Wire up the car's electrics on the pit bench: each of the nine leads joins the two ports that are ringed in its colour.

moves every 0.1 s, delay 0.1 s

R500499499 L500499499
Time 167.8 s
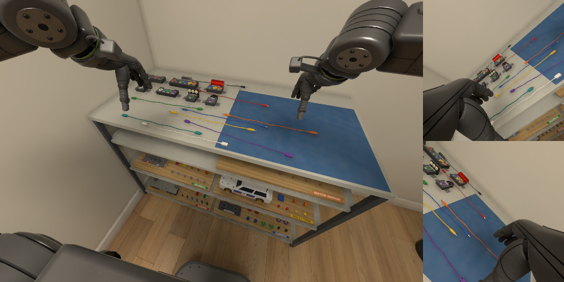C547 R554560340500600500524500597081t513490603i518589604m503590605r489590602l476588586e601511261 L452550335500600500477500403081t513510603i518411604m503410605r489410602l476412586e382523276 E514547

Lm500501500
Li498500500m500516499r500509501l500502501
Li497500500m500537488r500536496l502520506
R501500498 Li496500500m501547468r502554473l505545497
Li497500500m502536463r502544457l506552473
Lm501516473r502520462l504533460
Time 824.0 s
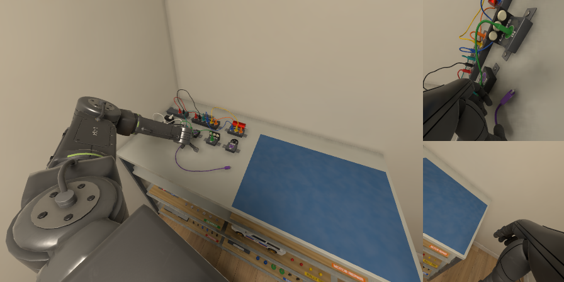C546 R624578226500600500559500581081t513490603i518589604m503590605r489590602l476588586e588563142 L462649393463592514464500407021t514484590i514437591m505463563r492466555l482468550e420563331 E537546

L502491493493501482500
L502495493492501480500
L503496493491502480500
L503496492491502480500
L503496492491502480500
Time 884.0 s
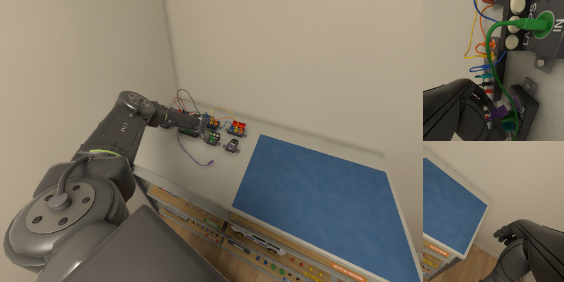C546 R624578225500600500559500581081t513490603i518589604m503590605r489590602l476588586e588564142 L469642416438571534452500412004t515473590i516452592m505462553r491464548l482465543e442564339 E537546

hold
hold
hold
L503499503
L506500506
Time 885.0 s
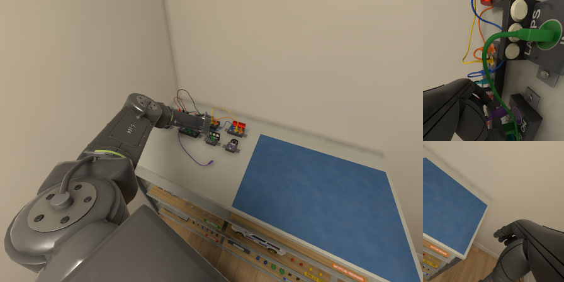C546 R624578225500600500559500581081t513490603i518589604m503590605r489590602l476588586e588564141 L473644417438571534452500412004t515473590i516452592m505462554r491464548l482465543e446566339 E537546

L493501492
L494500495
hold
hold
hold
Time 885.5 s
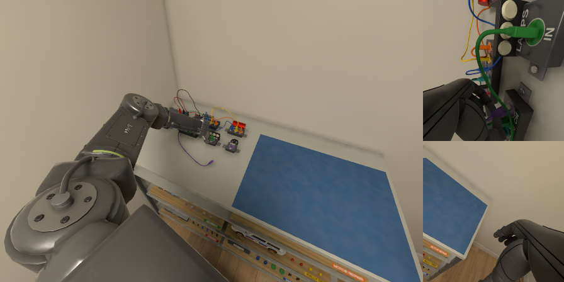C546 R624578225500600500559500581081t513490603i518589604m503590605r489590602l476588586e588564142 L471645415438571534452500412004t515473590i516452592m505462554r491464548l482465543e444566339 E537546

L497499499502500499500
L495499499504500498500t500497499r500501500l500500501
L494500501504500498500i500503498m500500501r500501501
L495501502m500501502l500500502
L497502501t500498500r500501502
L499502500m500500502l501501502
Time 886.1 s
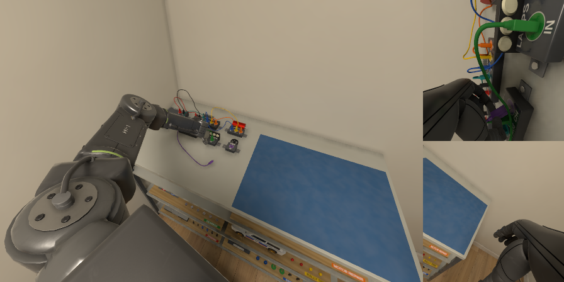C546 R624578225500600500559500581081t513490603i518589604m503590605r489590602l476588586e588564142 L470645416440571537452504412004t515474590i515452591m505463555r491465549l482465545e442566339 E537546

L501501498
Lt500497499i500502499
L503500497
L504499497
L505499497t501496499i501504499
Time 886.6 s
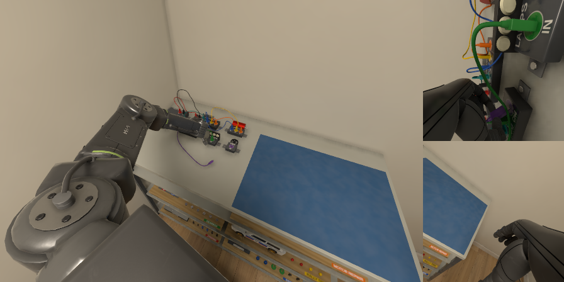C546 R624578225500600500559500581081t513490603i518589604m503590605r489590602l476588586e588564142 L470645415440571537452504412004t514474591i515451591m505463556r491465550l482466546e443567339 E537546

L505499497
L505500496t501496499i501505498m500500499r500499499l500499499
L505500496t501495498
Li501506497m500500498r500499498l500499498
hold
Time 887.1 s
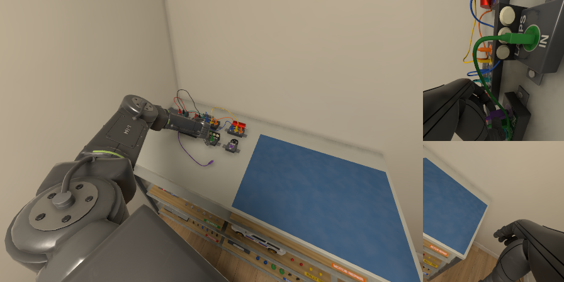C546 R624578226500600500559500581081t513490603i518589604m503590605r489590602l476588586e588564142 L473645414440571537452504412004t514473591i515452592m505463555r492465549l482465545e443567339 E537546

L500500499i501505498
Lt500497499i500503499
Lm500500501r500500501l500501501
Lm500500502r500501502
Lt501494498i501506497l501501502
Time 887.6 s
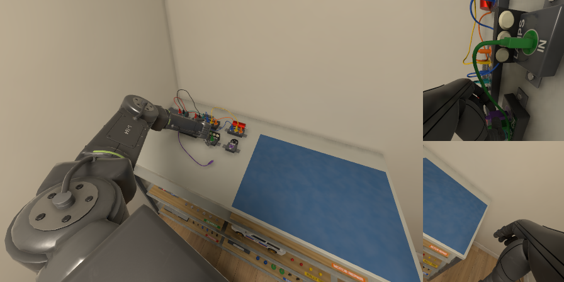C546 R624578225500600500559500581081t513490603i518589604m503590605r489590602l476588586e588564142 L473645414440571537452504412004t514473591i515451592m505463555r492464549l482466544e444567339 E537546

Lt501490496i502510495l501500501
Lt502488494i503511493m500500499r500499499l500499499
Lm500500498r500499498
hold
Lm500499498r500499498l500500499
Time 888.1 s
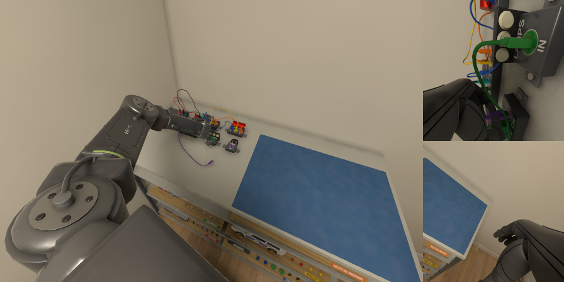C546 R624578225500600500559500581081t513490603i518589604m503590605r489590602l476588586e588564142 L473645414440571537452504412003t514473590i515452592m505463554r492464548l482465544e443567339 E537546

hold
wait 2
L499501499
L499502499
L499503499t502487494i503513493
L499504499t502485492i503515491
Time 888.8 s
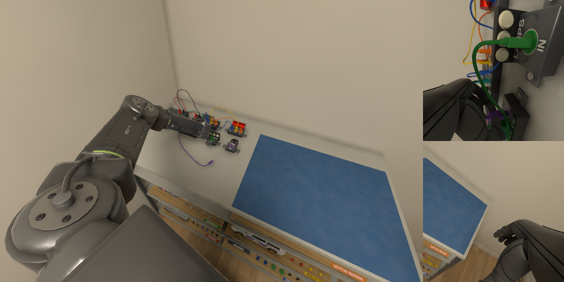C546 R624578226500600500559500581081t513490603i518589604m503590605r489590602l476588586e588564142 L473645414440571537452504412004t514473590i515451592m505462553r492464547l481465543e444567339 E537546

L499505499t503483491i504517489
Lt503481489i504519487
L498504499t504479487i505520485
Lt504477485i505522483
Ll500499499
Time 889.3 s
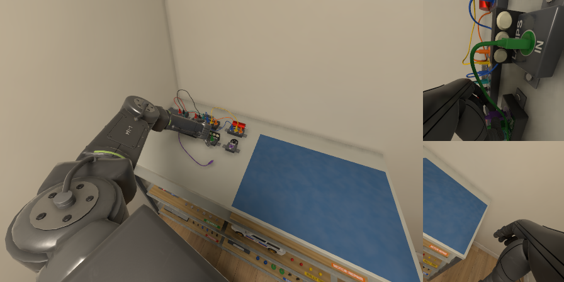C546 R624578226500600500559500581081t513490603i518589604m503590605r489590602l476588586e588564142 L473646414440571537452505412003t513472590i515451592m505462553r492464547l481465543e444567339 E537546

hold
hold
Lt505474481i506525478
L498503500t506473480i507526477
hold
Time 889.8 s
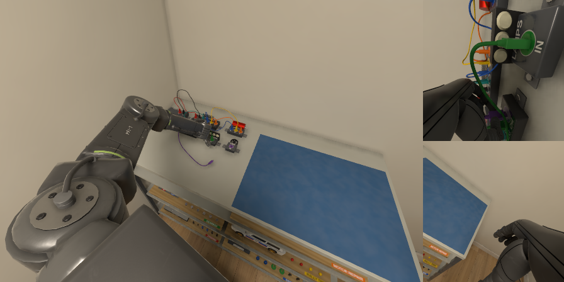C546 R624578226500600500559500581081t513490603i518589604m503590605r489590602l476588586e588564142 L473646414440571537452505412003t513472590i515451592m505462553r492464547l481464542e444567339 E537546

hold
L497504500
hold
L497506500
L497506500
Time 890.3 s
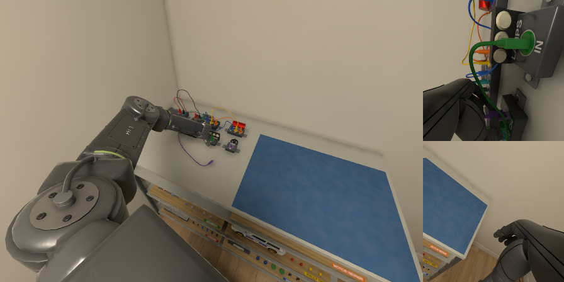C546 R624578226500600500559500581081t513490603i518589604m503590605r489590602l476588586e588564142 L473646415440571537452505412003t512471590i515450593m505462553r492464547l481464542e444568339 E537546

hold
L497505500
hold
hold
L498503499503500500500
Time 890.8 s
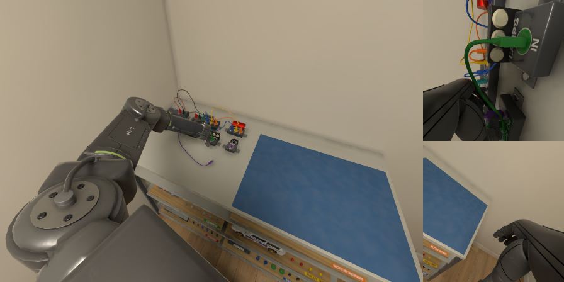C546 R624578226500600500559500581081t513490603i518589604m503590605r489590602l476588586e588564142 L473647415440571537452504412002t512471590i515450593m505462553r492464547l481464542e444568339 E537546

L498503498506500501500
L498503498509500501500
L498503498509500501500
L498503498507500501500
hold
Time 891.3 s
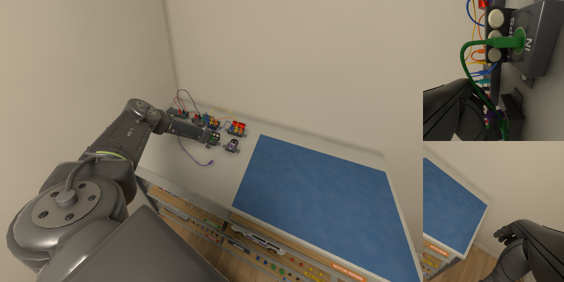C546 R624578226500600500559500581081t513490603i518589604m503590605r489590602l476588586e588564142 L473647414439566543452512413002t512471590i515450593m505462553r492464547l481464542e444570339 E537546

L498503499501500500500
L498503500
hold
hold
L499502499t507474481
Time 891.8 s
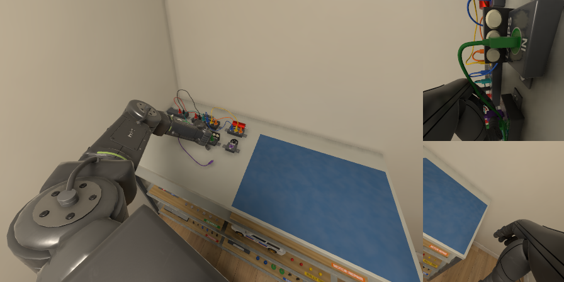C546 R624578226500600500559500581081t513490603i518589604m503590605r489590602l476588586e588564142 L473647414439565545452514413002t512471590i515450593m505462553r492464547l481464542e444570339 E537546

L499500499t506480487i505522483m500501502r500501501l500500501
Lt504492496i502509494m500502506r500501503l501502504
L499499499t503502500i500498498m500500506r500503506l501503507
Lt503504501i500496499m500500505r500502507l501502506
Li499496499m500500505r500501506
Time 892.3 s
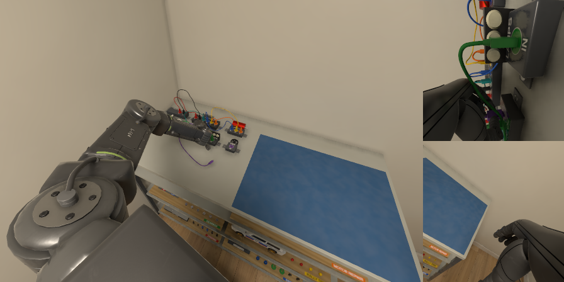C546 R624578226500600500559500581081t513490603i518589604m503590605r489590602l476588586e588564142 L473647414439565544452514413006t514473590i515447592m505463560r492466554l482467549e444570338 E537546

Lt501503501
Lt500501500i499500500m500500502l500500501
Li500501500
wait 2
L498495501498500499500r500500499
L498491502495500499500e498490502
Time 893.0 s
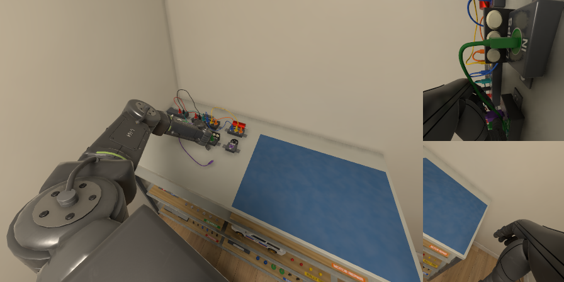C546 R624578225500600500559500581081t513490603i518589604m503590605r489590602l476588586e588564142 L473647414439565544452514413007t515475591i515447592m505463562r492466556l482467550e444570338 E537546

L497487503493500498500
L497488502493500498500
L498491501495500498500
hold
hold
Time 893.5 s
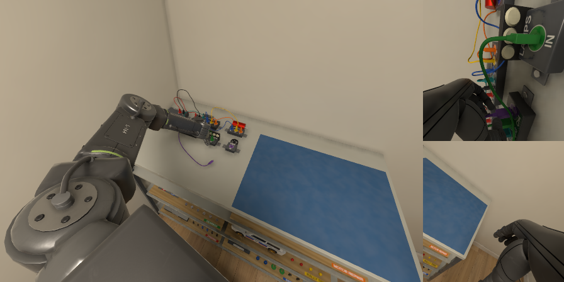C546 R624578225500600500559500581081t513490603i518589604m503590605r489590602l476588586e588564142 L472643415440570539452508413007t515475591i515447592m505463562r492466555l482467550e442565339 E537546

hold
Lt500498500i500503500
Lt500496500i501505500
Lt500496500
Li501505500
Lt500498500i500505500
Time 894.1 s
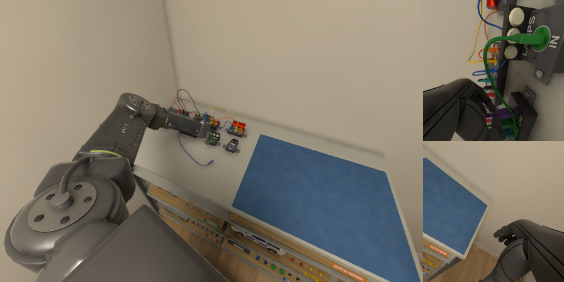C546 R624578225500600500559500581081t513490603i518589604m503590605r489590602l476588586e588564142 L472643415441571538452507413001t515471591i516452592m505463562r492466555l482467550e442565339 E537546

Lt500497500i500505500
Lt500501499i500501499
Lt501493496i502507496m500500499r500500499l500500499
Lt502486492i503513491m500500497r500500497l501500498
Lt502482490i503516489
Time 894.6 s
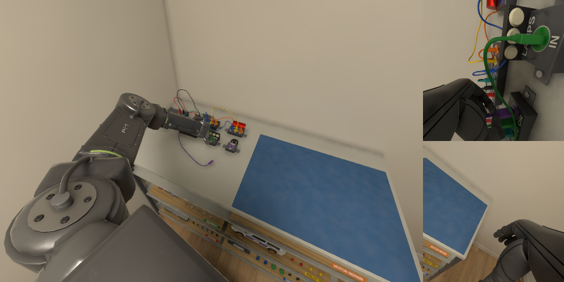C546 R624578225500600500559500581081t513490603i518589604m503590605r489590602l476588586e588564142 L472642415441571538452507413000t515471590i517454592m505463562r492466555l482467550e442565339 E537546

Lt501484491i502514491m500500497l501500498
L499499500t501489494i502510494m500500497r500500498l501500498
Lr500500498
Lt501491496i502508496m500500497r500500498l500500498
L499500500r500500498l500500498
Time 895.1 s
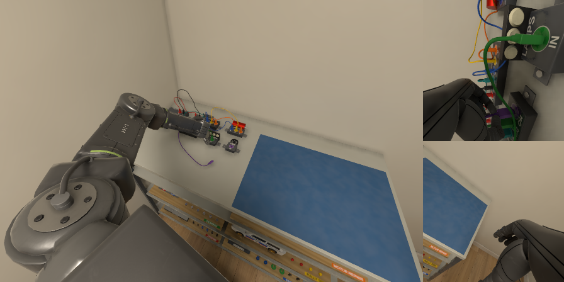C546 R624578225500600500559500581081t513490603i518589604m503590605r489590602l476588586e588564142 L472642415441571538452507413000t515471591i516454592m506463557r492466551l483467546e442565339 E537546

L500501499m500500498r500500498
L500504498t501490495i499509495m500500498r500500498l500500498
L499507498t501489494i499510494m500500498r500499498
L498508498t502487493i500512493l500499499
L498509499t503486492i502513491m500499498
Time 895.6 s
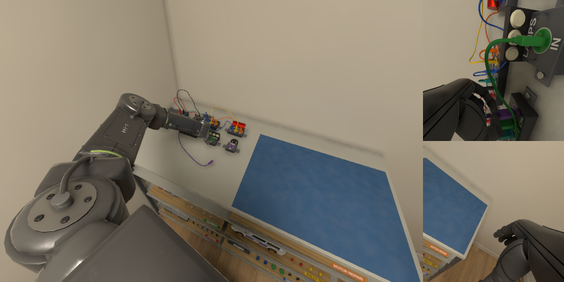C546 R624578226500600500559500581081t513490603i518589604m503590605r489590602l476588586e588564142 L472643415441571539452508412000t513469590i516456591m506463554r492466548l482467544e442566339 E537546

L497511500t504484491i503514490r499499499
L497513501t504484490i503515489l500499499
L497513501
L497512500i503515490r500499499
hold
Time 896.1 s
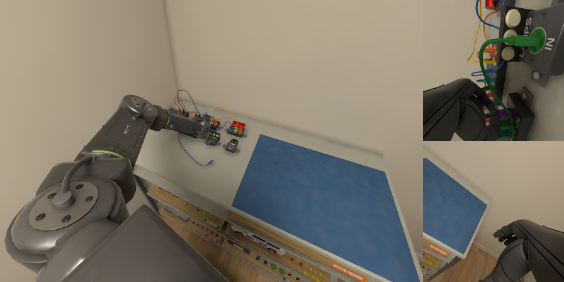C546 R624578226500600500559500581081t513490603i518589604m503590605r489590602l476588586e588564143 L472644416441570539452508412000t512469590i516456591m506462552r491465547l482465543e443567340 E537546

hold
hold
L498505500t504486492i503513492m500500501r500500501
L499500500500500500500t503495497i501504497m500501504l501501503
L499499500t502505501i499492500m500502506r500501505l501501506
L499498499t502509501i498488501m500501508r500502507l500501504
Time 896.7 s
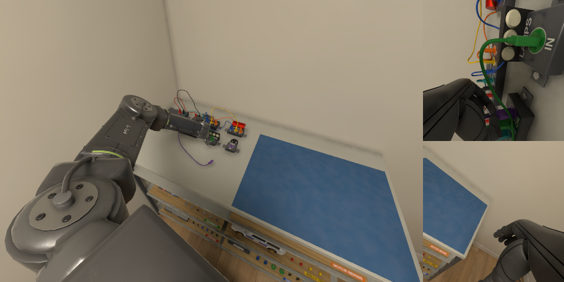C546 R624578226500600500559500581081t513490603i518589604m503590605r489590602l476588586e588563142 L472643415441571539452508412000t513469589i516455590m506463556r492465549l482466545e442566339 E537546

L501497498t502510501i498486502
L502495497t501509501i499493501r500501504l500500501
L503491497t501504500i500498500m500500502
L503487497t500499500i500501500l500500501
L503485497t500498500l500500501
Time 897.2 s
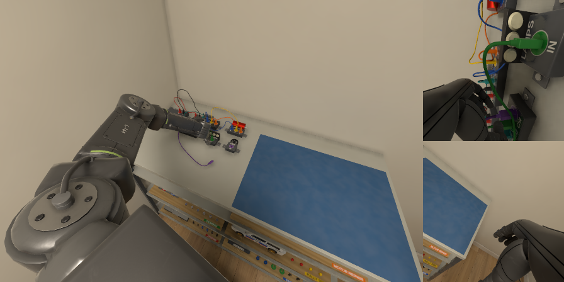C546 R624578225500600500559500581081t513490603i518589604m503590605r489590602l476588586e588564142 L473642414441571539452508412014t515480590i514443592m506464562r492467555l482467548e441565339 E537546

L502486497l500500501
L501490498
Ll500500501
hold
hold
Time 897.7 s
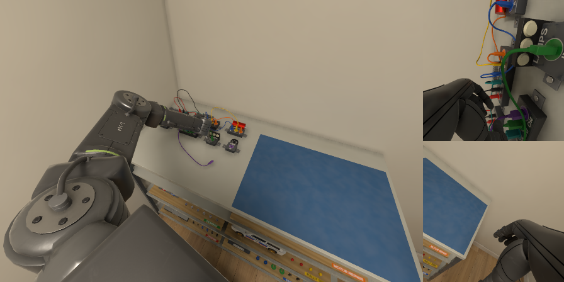C546 R624578225500600500559500581081t513490603i518589604m503590605r489590602l476588586e588564142 L474637413441571539452508412011t515478591i514444592m506464562r492467555l482467550e440563339 E537546

L504487496e499492501
L508474493e496485501
L508458493e490478500
L504451496e486476498
L496451501
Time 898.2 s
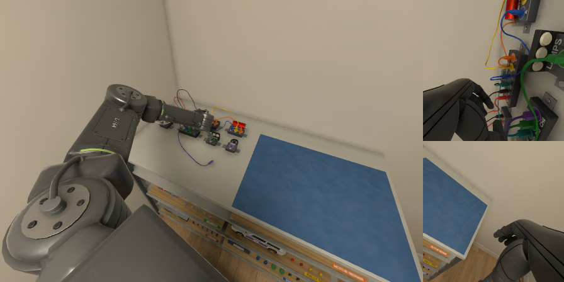C546 R624577225500600500559500581081t513490603i518589604m503590605r489590602l476588586e588564142 L477624412441571539452509413011t515478591i514444592m506464562r492467555l482467550e436557339 E537546

L491457505
L491472505
hold
hold
hold
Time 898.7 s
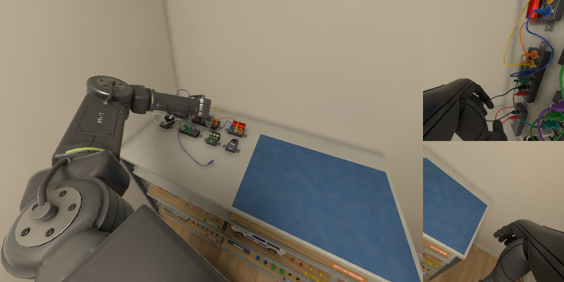C546 R624578225500600500559500581081t513490603i518589604m503590605r489590602l476588586e588564142 L475615413441571539452508412011t515478591i514444592m506464562r492467555l482467550e432553337 E537546

hold
hold
B501496500
B502486500
B505472500
B507458500
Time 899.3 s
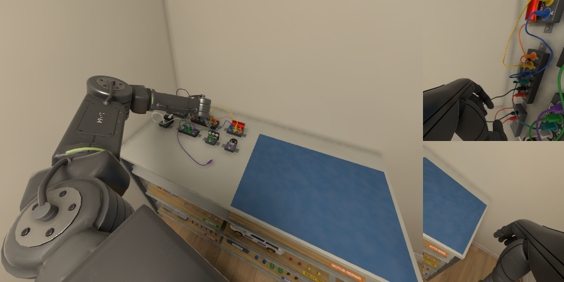C546 R625577225501600500559500581081t513490603i518589604m503590605r489590602l476588586e590563140 L475616413441571539452508412011t515478591i514444592m506464562r492467555l482467550e435553336 E537546

B509448500
B509444500
B509445499
B508450499
B507459500
